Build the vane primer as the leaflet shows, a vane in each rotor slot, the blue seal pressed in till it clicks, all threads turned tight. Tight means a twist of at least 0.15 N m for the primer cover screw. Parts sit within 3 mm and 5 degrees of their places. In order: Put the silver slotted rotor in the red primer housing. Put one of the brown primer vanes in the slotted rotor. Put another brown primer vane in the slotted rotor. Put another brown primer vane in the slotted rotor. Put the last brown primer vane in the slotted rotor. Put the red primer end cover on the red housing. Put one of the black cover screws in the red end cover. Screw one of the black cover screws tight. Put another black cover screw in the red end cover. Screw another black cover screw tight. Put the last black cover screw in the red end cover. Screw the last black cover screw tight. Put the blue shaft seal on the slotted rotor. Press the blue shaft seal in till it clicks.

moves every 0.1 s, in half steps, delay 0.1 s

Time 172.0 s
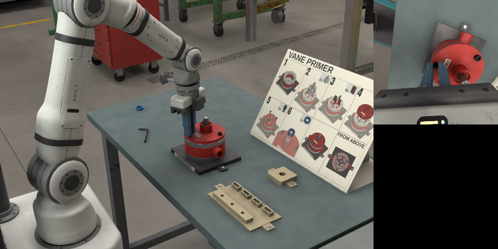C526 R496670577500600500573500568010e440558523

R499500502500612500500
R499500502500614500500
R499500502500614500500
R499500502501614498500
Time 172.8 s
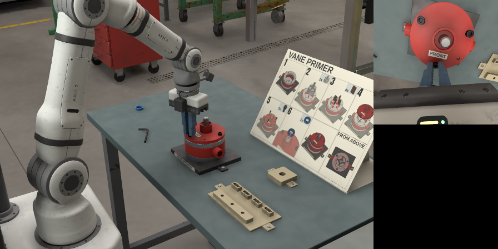C526 R496670577500600500561500421010e440558523

R502500501501614498500
R502500501501614498500
R502500501500614500500
R502500501500614500500
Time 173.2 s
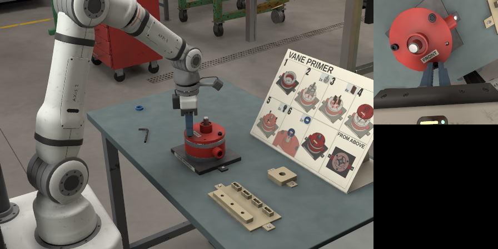C526 R496670577500600500482500402010e440558523

R502500501498614499500
R500500500500614497500
R500500500500612497500
R500500500501612498500
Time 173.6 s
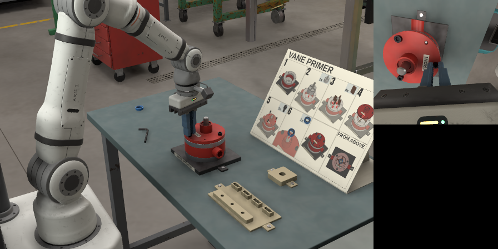C526 R496670577500600500415500447010e440558523

R500500500500614500500
R500500500500614500500
R500500500500614500500
R500500500500606500500
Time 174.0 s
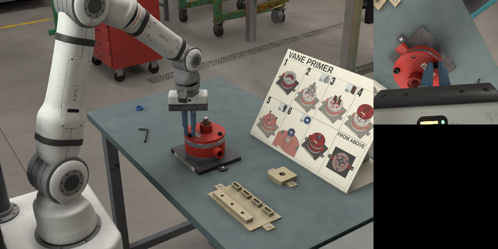C526 R496670577500600500404500527010e440558523

R500500500500568500500
hold
hold
hold
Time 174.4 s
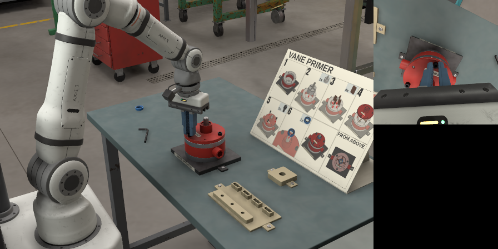C526 R496670577500600500416500554010e441558523

R500500500500500500510
R500500500500500500509
hold
hold
R500500500500476500500
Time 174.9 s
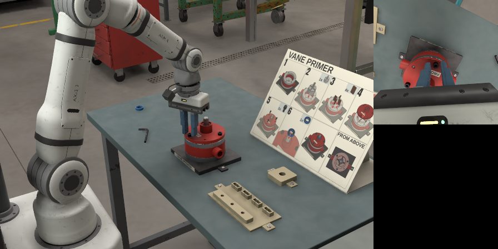C526 R496670577500600500416500554020e441558523

R500500500500432500500
R500500500500400500500
R500500500500390500500
R500500500500388500500
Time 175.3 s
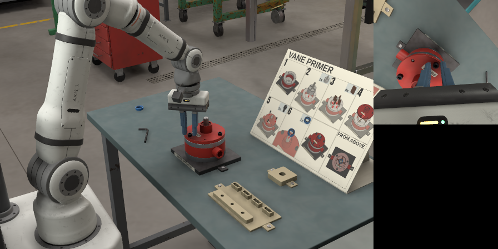C526 R496670577500600500400500505019e441558523

R500500500500388500500
R498500499500388500500
R498500499502388501500
R500498500500388503500
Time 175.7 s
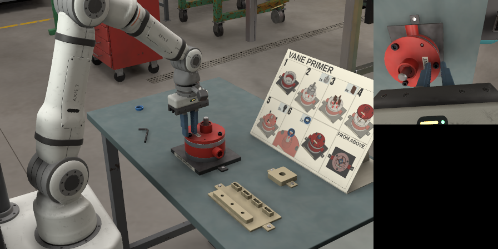C526 R496670577501600500428500430019e440558523

R502498501500390500500
R500500500500390500500
R498500499500388500500
R500500500500388500500
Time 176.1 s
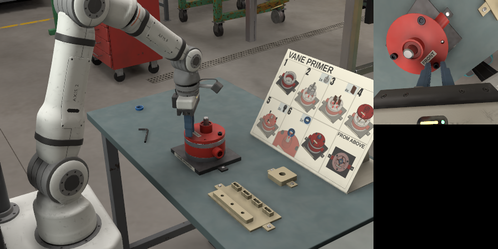C526 R496670577500600500502500400019e440558523

R500500500500388500500
R500500500499388502500
R500500500499388502500
R500500500500388500500
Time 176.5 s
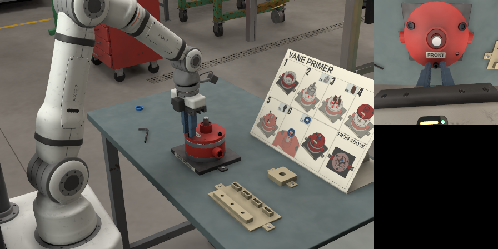C526 R496670577500600500574500433019e441558523

R500500500500388500500
R500500500500388500500
R500500500500388500500
R500500500500390500500
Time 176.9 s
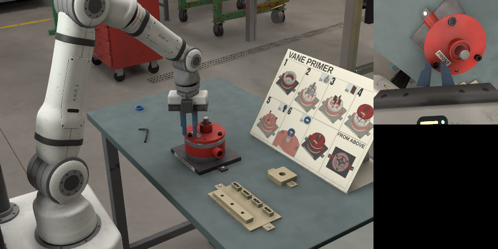C526 R496670577500600500600500509019e440558523

R500500500500390500500
R500500500500388500500
R500500500500388500500
R500500500500388500500
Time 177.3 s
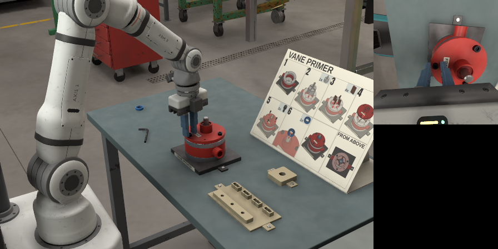C526 R496670577500600500562500579019e440558523

R500500500499388502500
R500500500499388502500
R500500500502388501500
R498500499502414501500
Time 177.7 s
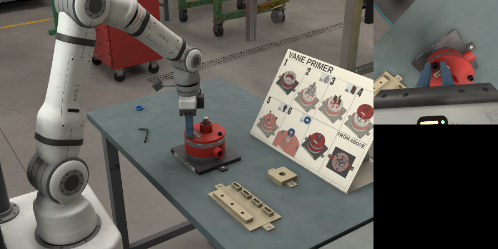C526 R496670577500600500484500599019e441558524

R500498497500456500500
R500500500
hold
R500500500500502500481
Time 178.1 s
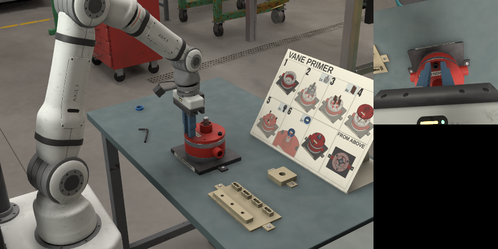C526 R496670577500600500456500590019e441558524

hold
hold
hold
hold
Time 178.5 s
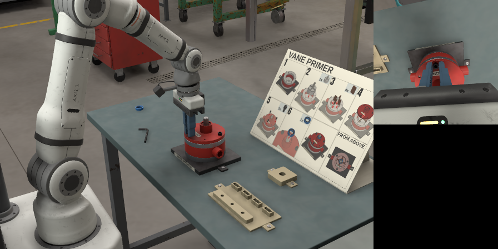C526 R496670577500600500456500590012e441558523

hold
R500500500500524500500
R500500500500566500500
R500500500500598500500
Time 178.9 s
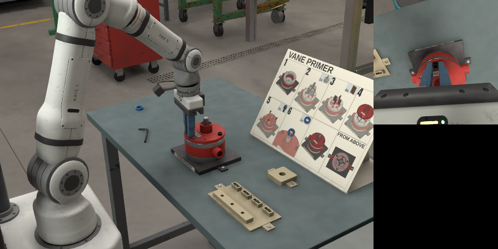C526 R496670577500600500477500597012e441558523

R500500500500610500500
R500500500501612498500
R500500500500610497500
R500500500500610500500
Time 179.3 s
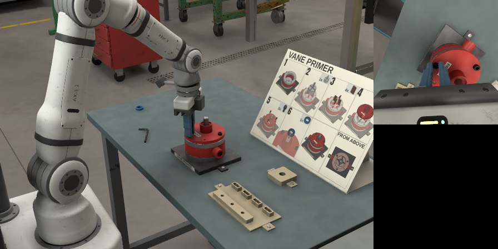C526 R496670577501600500554499584012e440558523

R500500500500612500500
R500500500500612500500
R500500500500610500500
R500500500500610500500
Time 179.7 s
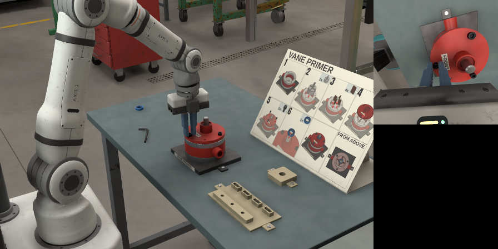C526 R496670577500600500598500518012e440558523

R500500500500610500500
R500500500500612500500
R500500500500612500500
R500500500500610500500
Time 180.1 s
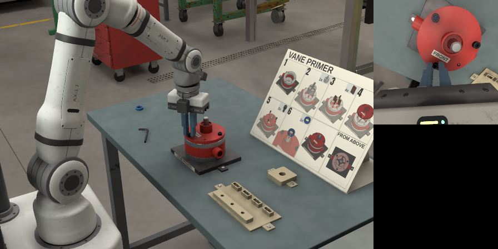C526 R496670577500600500581500441012e441558523

R500500500500610500500
R500500500498612499500
R500500500498612499500
R500500500500610500500
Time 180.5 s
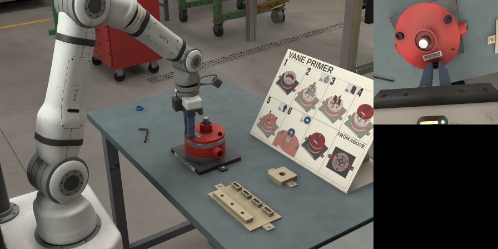C526 R496670577500600500512500401012e441558523

R500500500500610500500
R500500500500586500500
R500500500498544499500
hold
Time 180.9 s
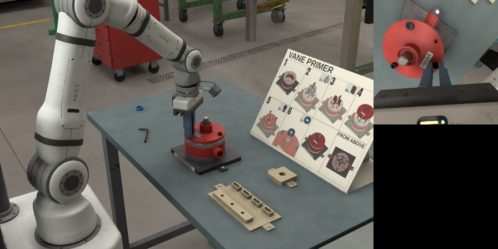C526 R496670577500600500455500411012e441558523

hold
hold
R500500500500546500500
R500500500500594500500
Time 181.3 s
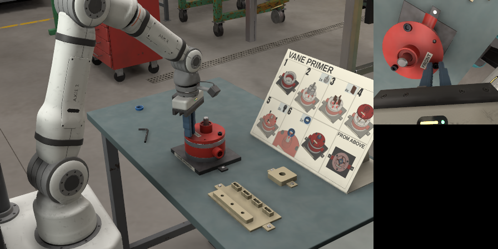C526 R496670577500600500444500417012e441558524

R500500500500612500500
R500500500500612500500
R499500502501614498500
R500500500500616497500
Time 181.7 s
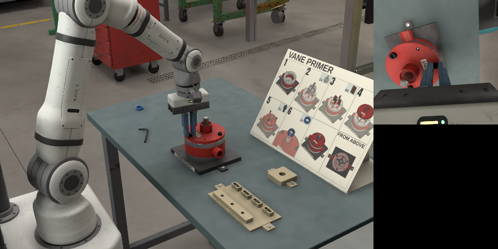C526 R496671577500600500401500484011e441558523

R500500500498618499500
R500500500500610500500
R500500500500570500500
hold
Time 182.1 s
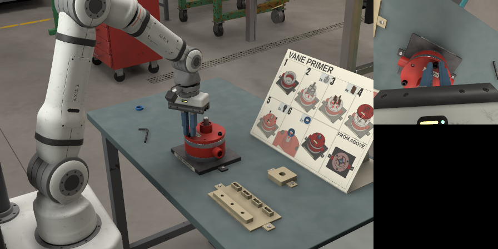C526 R496671577500600500416500554011e441558524

hold
hold
R500500500500498500510
R500500500500500500508
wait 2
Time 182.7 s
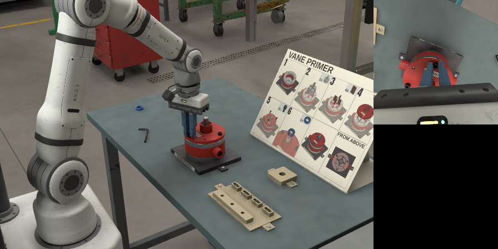C526 R496671577500600500417500555018e441558524

hold
hold
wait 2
R499482502500498500500
R494464508500494500529
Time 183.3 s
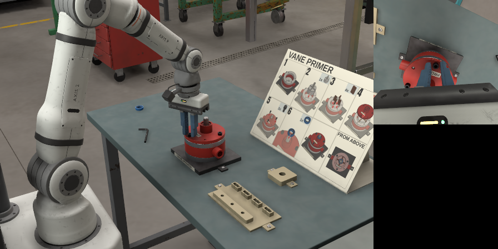C526 R496669577500600500416500555019e440558523

R482456533500490500500
R469458562500486500500
R462472583500482500500
R456486591500478500500
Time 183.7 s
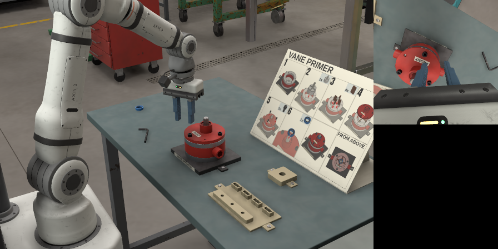C526 R490661589500600500411500546043e438558525

R454500594500478500500
R454508594502478501500
R455512593502480501500
R455514593502480501500
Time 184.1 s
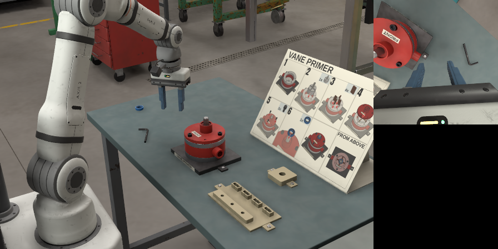C526 R480662609500600500405500531048e438561536

R454516594500480500500
R454518594500482500500
R455522593502482501500
R455524593502482501500
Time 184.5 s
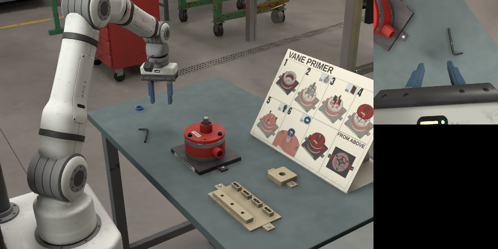C526 R470666629500600499402500518048e438568550

R455526593503482500500
R455528593503482500500
R456530591502480501500
R456532591500480500500
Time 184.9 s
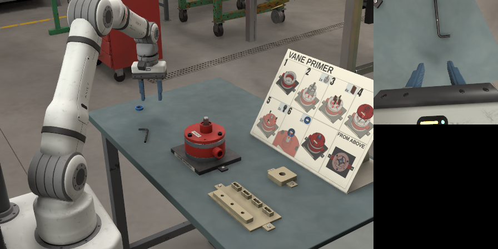C526 R461672648500600500400500504048e436578565

R457536590500480500500
R457538587502480501500
R460544582502482501500
R466546574502484501500
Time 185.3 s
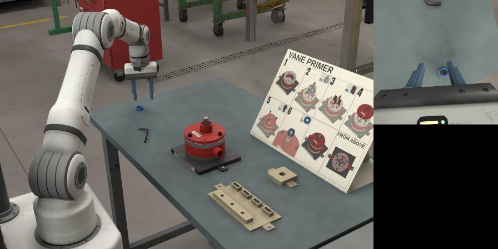C526 R452680667500600499401500490048e434593580

R477542550501488498500
R488534524501492498500
R495518507
R499506502
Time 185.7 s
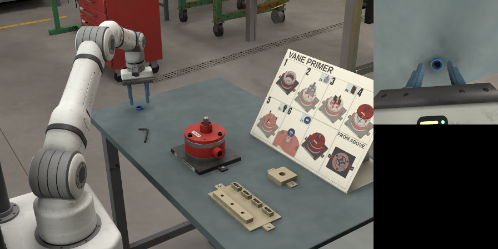C526 R448688674501600500401501483048e432602586

hold
hold
hold
R498508503
R497518508
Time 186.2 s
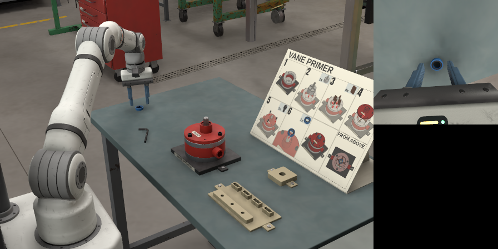C526 R448688674501600500401501483048e432602586

R497522508
R498520503
hold
R500504500
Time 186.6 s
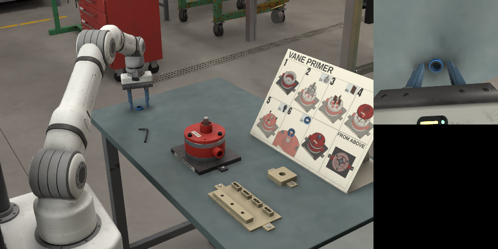C526 R448692675501600500401501483048e432604587

hold
R500500500500500500460
R500500500500500500460
R500500500500500500460
R500500500500500500460
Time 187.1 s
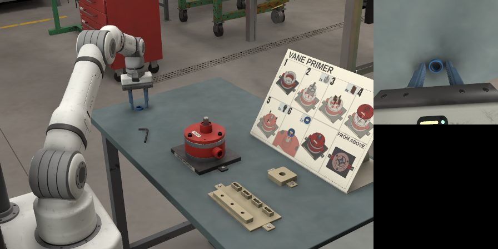C526 R448692675501600500401501483033e432604587

R498498499500500500466
hold
hold
hold
hold
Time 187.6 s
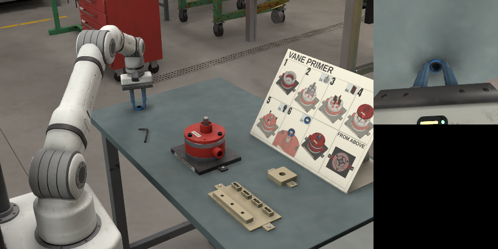C526 R448692675501600500401501483028e432604587

hold
R503484495
R508466489
R523450467
R539446444499498502500
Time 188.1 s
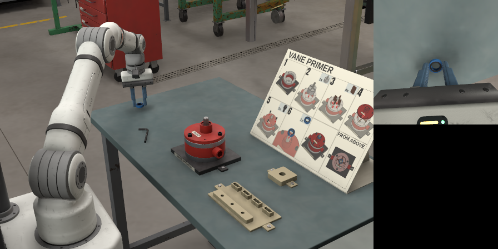C526 R450686672501600500401501483028e433599584

R549446427
R553450420500498500500
R553456417
R554458416
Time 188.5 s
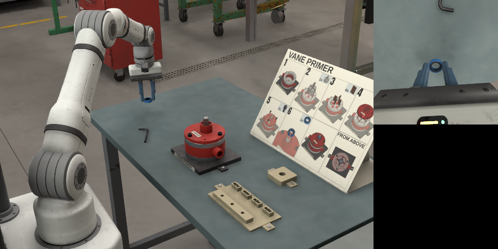C526 R461676656500600501402500482028e437584571

R556462417
R556462417499498502500
R556464417
R557466415
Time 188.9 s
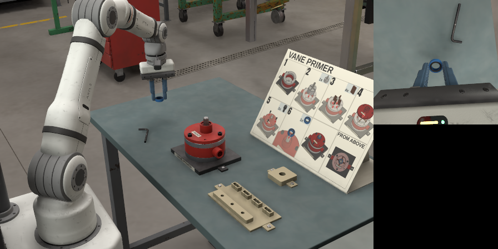C526 R473668638500600501402500481028e440573557

R557468415498498499500
R557468415
R557470415
R557472415
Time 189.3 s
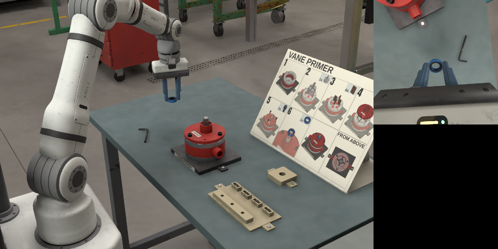C526 R485661620500600501402500480028e442566544

R557474415500498500500
R558476414
R558478414
R558482414497498500500
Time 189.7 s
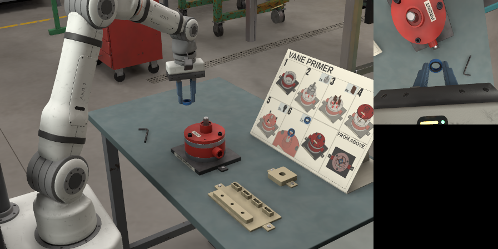C526 R497656601500600501402500479028e443561533

R556488417
R553498425
R538510446
R519520469
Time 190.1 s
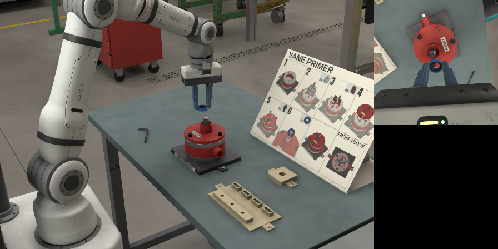C526 R508655586499600500402499478028e445560527

R507516490
R502506497
hold
hold
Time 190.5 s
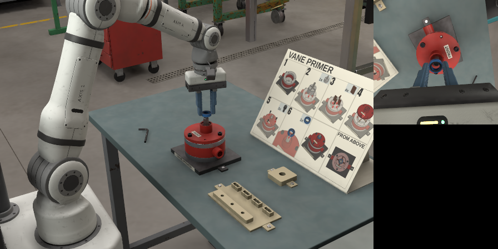C526 R509658584500600500402500478028e446560527

R497504500
R494512501
R496516499
R500518500
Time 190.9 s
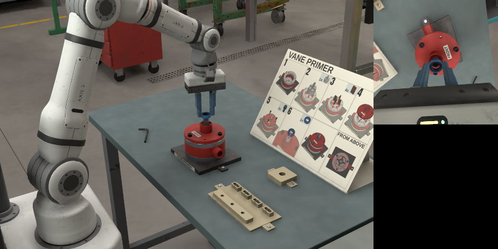C526 R508660584500600500402500478028e446560527

R500522500
R499524502
R500520500
R498514499500500500510
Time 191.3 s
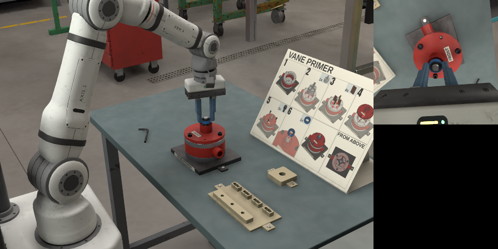C526 R508664584500600500402500478028e447561529

R500508500500500500506
hold
hold
hold
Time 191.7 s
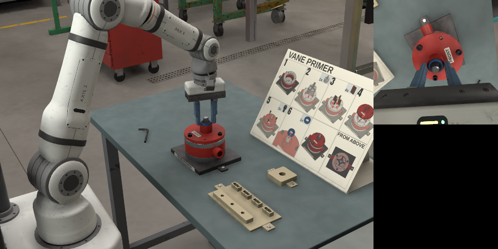C526 R508665584500600500402500478034e448562529

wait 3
R500492500
R500486500501500498486
R500488500
hold
